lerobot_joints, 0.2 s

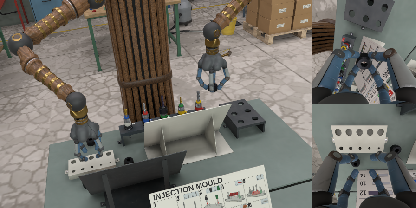R joints 64 77 -116 97 74 -66 -6, 618 -400 959, -1 1 -100, 70 71 0, 58, tips 0 -39 179, 39 0 179, 0 39 179, -39 0 179. L joints 52 104 -120 129 81 -58 -41, 516 242 1115, 1 0 -100, 45 89 1, 42, tips 0 31 178, 32 0 178, 0 -30 178, -30 0 177. Torso joints 559. Base. Camera 1786 -268 1884, -84 14 -53, 23 97 -10
{"right_j1.pos": 63.7, "right_j2.pos": 77.5, "right_j3.pos": -116.4, "right_j4.pos": 97.1, "right_j5.pos": 73.7, "right_j6.pos": -65.9, "right_j7.pos": -5.6, "right_grip.pos": 30, "right_thumb_x.pos": 0.0, "right_thumb_y.pos": -38.8, "right_thumb_z.pos": 178.9, "right_index_x.pos": 38.8, "right_index_y.pos": 0.2, "right_index_z.pos": 179.2, "right_middle_x.pos": -0.2, "right_middle_y.pos": 38.6, "right_middle_z.pos": 178.9, "right_ring_x.pos": -39.0, "right_ring_y.pos": -0.2, "right_ring_z.pos": 179.2, "left_j1.pos": 52.2, "left_j2.pos": 104.1, "left_j3.pos": -120.4, "left_j4.pos": 128.8, "left_j5.pos": 80.8, "left_j6.pos": -57.5, "left_j7.pos": -40.8, "left_grip.pos": 21, "left_thumb_x.pos": 0.0, "left_thumb_y.pos": 31.3, "left_thumb_z.pos": 178.1, "left_index_x.pos": 31.6, "left_index_y.pos": 0.1, "left_index_z.pos": 177.6, "left_middle_x.pos": 0.1, "left_middle_y.pos": -30.2, "left_middle_z.pos": 177.9, "left_ring_x.pos": -30.1, "left_ring_y.pos": 0.4, "left_ring_z.pos": 177.3, "t1.pos": 559.2, "forward.pos": 0.0, "left.pos": 0.0, "turn_left.pos": 0.0}

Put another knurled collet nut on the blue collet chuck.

{"right_j1.pos": 60.7, "right_j2.pos": 74.8, "right_j3.pos": -116.2, "right_j4.pos": 87.1, "right_j5.pos": 74.6, "right_j6.pos": -63.4, "right_j7.pos": -11.7, "right_grip.pos": 29, "right_thumb_x.pos": 0.0, "right_thumb_y.pos": -38.7, "right_thumb_z.pos": 179.6, "right_index_x.pos": 38.8, "right_index_y.pos": 0.2, "right_index_z.pos": 179.1, "right_middle_x.pos": -0.2, "right_middle_y.pos": 38.5, "right_middle_z.pos": 179.3, "right_ring_x.pos": -39.1, "right_ring_y.pos": -0.2, "right_ring_z.pos": 179.1, "left_j1.pos": 51.4, "left_j2.pos": 103.0, "left_j3.pos": -121.3, "left_j4.pos": 134.5, "left_j5.pos": 76.6, "left_j6.pos": -58.8, "left_j7.pos": -26.3, "left_grip.pos": 14, "left_thumb_x.pos": 0.0, "left_thumb_y.pos": 18.7, "left_thumb_z.pos": 172.0, "left_index_x.pos": 12.1, "left_index_y.pos": 0.8, "left_index_z.pos": 168.1, "left_middle_x.pos": 2.2, "left_middle_y.pos": -11.6, "left_middle_z.pos": 168.9, "left_ring_x.pos": -14.4, "left_ring_y.pos": 0.2, "left_ring_z.pos": 170.1, "t1.pos": 559.3, "forward.pos": -0.1, "left.pos": -0.1, "turn_left.pos": 0.0}
